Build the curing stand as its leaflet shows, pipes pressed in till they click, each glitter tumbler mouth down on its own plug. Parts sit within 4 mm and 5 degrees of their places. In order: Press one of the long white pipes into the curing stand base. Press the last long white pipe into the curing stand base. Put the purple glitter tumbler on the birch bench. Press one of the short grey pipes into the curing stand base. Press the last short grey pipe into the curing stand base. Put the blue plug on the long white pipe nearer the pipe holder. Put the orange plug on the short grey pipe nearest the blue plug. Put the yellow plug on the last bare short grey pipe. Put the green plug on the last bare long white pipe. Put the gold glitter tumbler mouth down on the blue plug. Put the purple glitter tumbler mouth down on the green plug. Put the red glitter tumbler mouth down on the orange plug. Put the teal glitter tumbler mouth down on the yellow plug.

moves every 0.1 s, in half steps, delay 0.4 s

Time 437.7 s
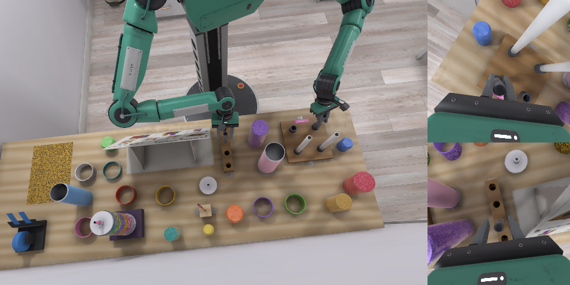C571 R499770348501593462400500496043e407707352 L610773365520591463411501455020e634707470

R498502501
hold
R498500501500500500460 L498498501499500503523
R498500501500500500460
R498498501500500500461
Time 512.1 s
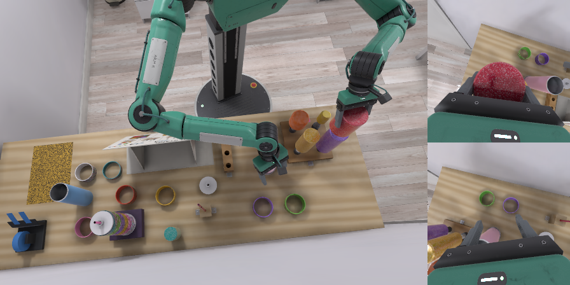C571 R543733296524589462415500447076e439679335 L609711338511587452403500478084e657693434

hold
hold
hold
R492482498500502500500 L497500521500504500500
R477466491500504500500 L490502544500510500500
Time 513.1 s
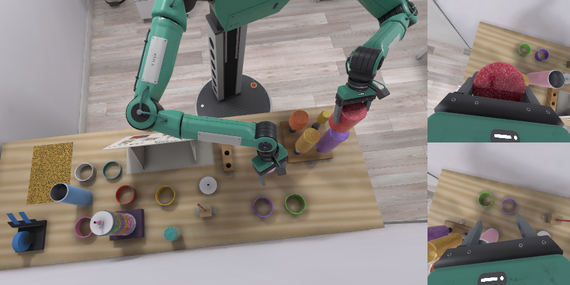C571 R538728293523589461413500451076e434677336 L608712347508587452401501485084e660694441

R403486448497518499500e451480519 L481530602501524502500
R401488449498518501500e455480519 L485550588500522500500
R402488450498518501500e458482520 L486566568500516500500
R404490449497518499500e462486519 L491562539501510502500
R402494446497518499500e467488519 L496546517
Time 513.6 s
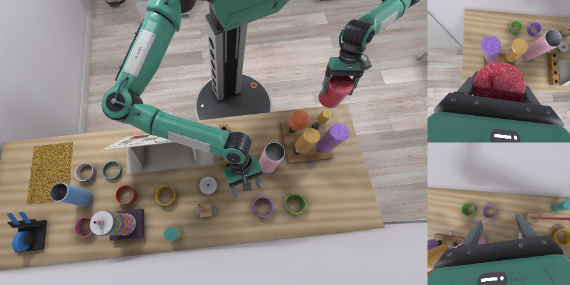C571 R512723279516588456406500466076e417671342 L602718375495587451400500510084e668691467

R403502448497518499500 L499522506
R404506449497518499500 L499506503
R403512452497518499500
R406522456498518501500 L499496503
R407534454497518502500
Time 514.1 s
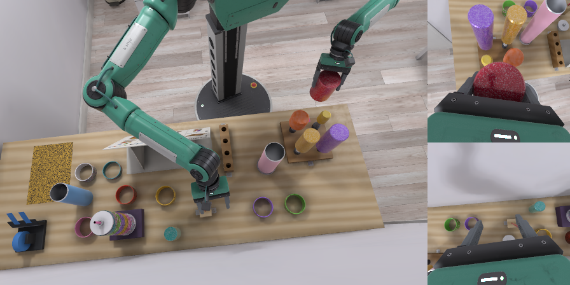C571 R485721264509587452401500483076e406667348 L600732385491587452402500518084e668692479

R413546456496518500500
R423560461497516499500
R434570466498512501500e515518493
R445582473498510501500
R458592479498508501500
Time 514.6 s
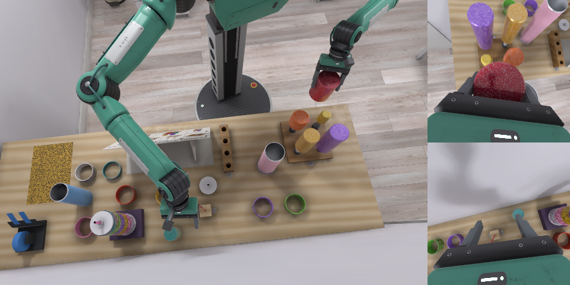C571 R459730250500586450400500500076e402669351 L600732385491587452402500518084e668692479

R474598488498506501500
R482594495
R493574500
R499550503
R499522503
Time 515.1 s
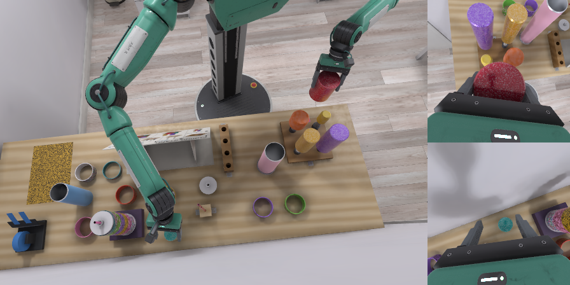C571 R445752243495586449400500509076e405675350 L600732385491587452402500518084e668692479

hold
hold
R502498503
hold
hold
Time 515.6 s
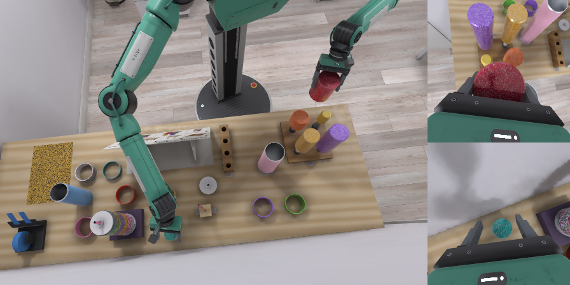C571 R443767242495586449400500510076e411683349 L600732385491587452402500518084e668692479

L501498502
hold
L501498502
R499496503
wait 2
L488498489
L474498469
L458500448
L445500435
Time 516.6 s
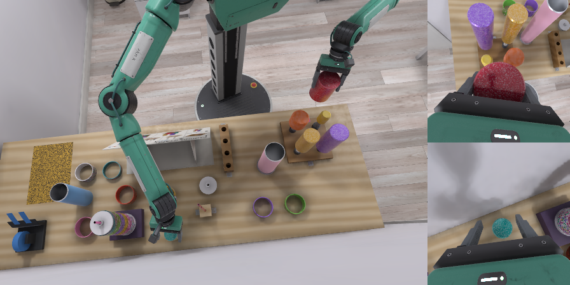C571 R444767242495586449400500510076e411683349 L600732385491587452402500518084e668692479

L440500431e457544402
L443504436e458534411
L455516448
L468528464497500499500
L483534485
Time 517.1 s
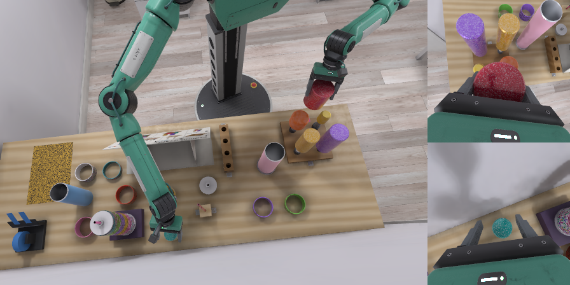C571 R444767242495586449400500510076e411683349 L590733372491587452402500518084e660704459

L497538499
L502548503
L502560503
L502570503
L501574502
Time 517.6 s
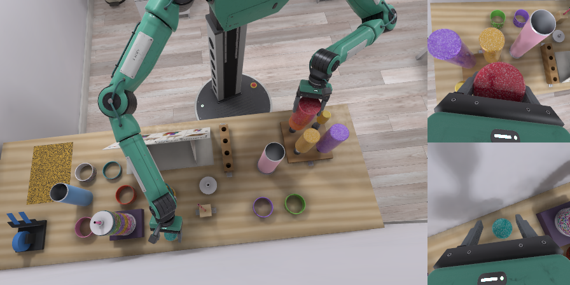C571 R443767242495586449400500510076e411683349 L581739360491587452402500518084e652709449

L499566503
L500548504
L502530503
L502518503
L501506502
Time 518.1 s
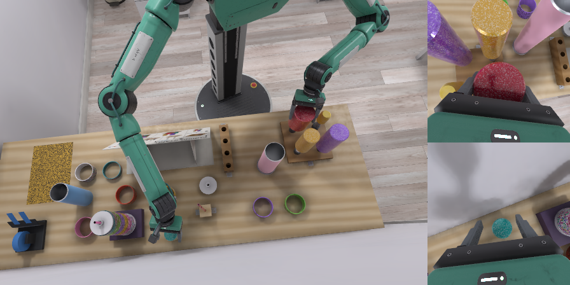C571 R443767242495586449400500510076e411683349 L581759360491587452402500518084e649716455

hold
hold
R499510506
R498528508
R498546508
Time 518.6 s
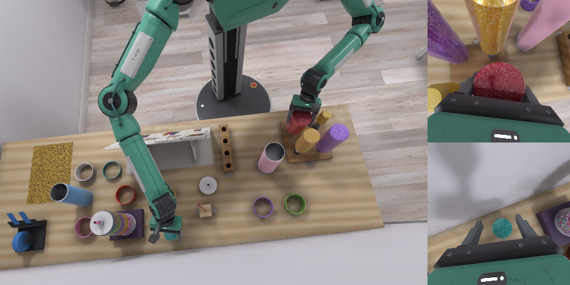C571 R443767242495586449400500510076e411683349 L581766360491587452402500518084e648717457

R499556506
R499556503
R502548503
R502532503
R499518503
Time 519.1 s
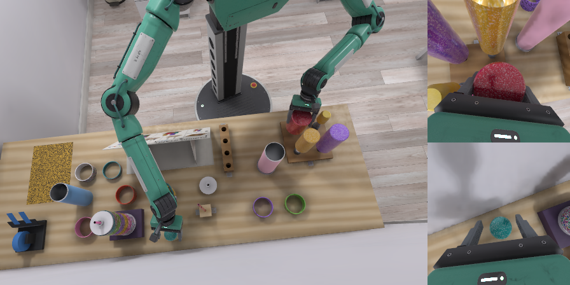C571 R443775243495586449400500510076e415688349 L581766360491587452402500518084e648717457

hold
R500498504
R500496504500502500472 L499498503500500500518
hold
hold
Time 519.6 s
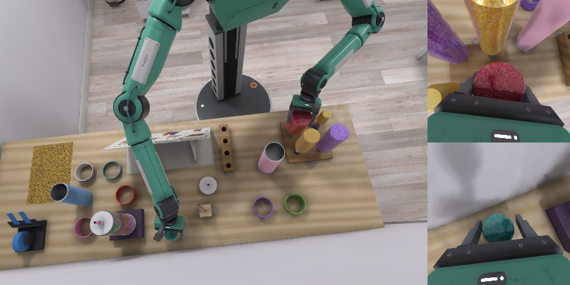C571 R443785243495586449400500510076e420692349 L581766360491587452402500518084e647717457

L502500503
hold
R501496502498500501493
R501496502498500501504
hold
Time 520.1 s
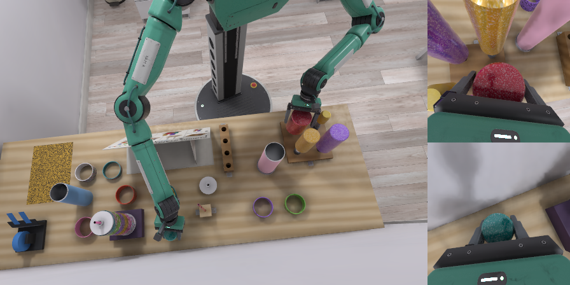C571 R443786243495586449401500510054e420692349 L581766360491587452402500518102e647718456

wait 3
R502478503 L501482502e506490491
R502454503 L501462502
R503424508500498500500 L505438504500498500500
R508404516 L512426511500496500500
R514396526502496499500e447446510 L542434521503486501500
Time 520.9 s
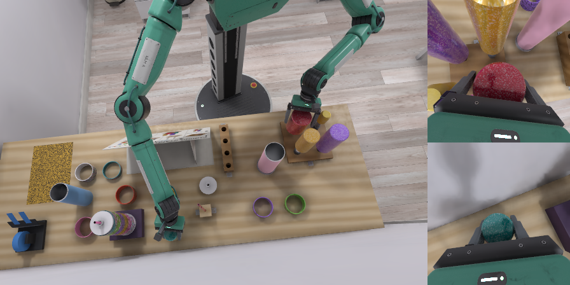C571 R443784243494586449401500510054e419692349 L581765360491587452402500518102e648717456

R523402540502494499500e449448513 L571458533504474500500
R533408552500492500500e451454519 L589474540504468500500
R541420564500492500500 L592486544504468500500
R545434575500490500500 L594490544504466500500
R550448582500488500500 L593492543506466501500
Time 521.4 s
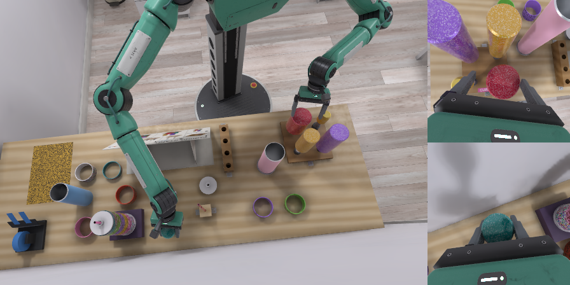C571 R446761248496586449400500507054e405678352 L590749364497588453400500506102e654711459

R553460587502488499500 L592492544506466501500e531458553
R555470591502488499500 L592492544504466500500e528454551
R556480592500486500500 L594492544506466501500e523456552
R554486593500486500500 L593494546506466501500e522454550
R556490597502486499500 L593494546506464501500
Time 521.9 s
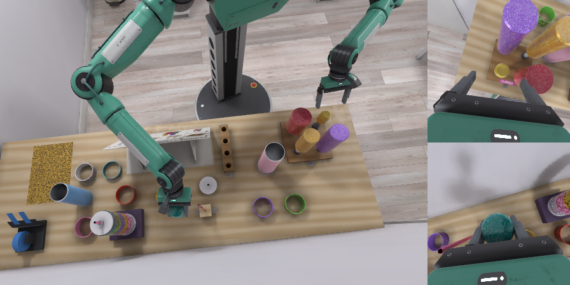C571 R456745266500586448400499499054e395671358 L613746375509590457403499478102e662703472

R557492594502488499500 L589494543504466502500
R559494593500488500500 L589502543504468502500
R561492589500486500500 L582512540504470502500
R563494588500484500500e514512489 L555520527503478501500
R565494584500484500500e520514483 L528524515502488499500
